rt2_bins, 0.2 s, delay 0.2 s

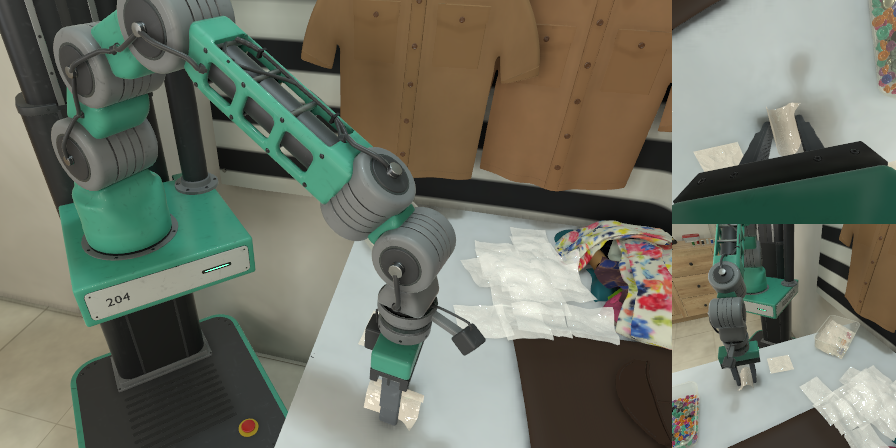R 533 245 732, 0 0 -100, 60 -80 0, 40. Camera 834 -35 1291, -71 43 -55, 51 86 1

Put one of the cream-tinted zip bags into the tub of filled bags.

0 128 129 139 128 128 127 219
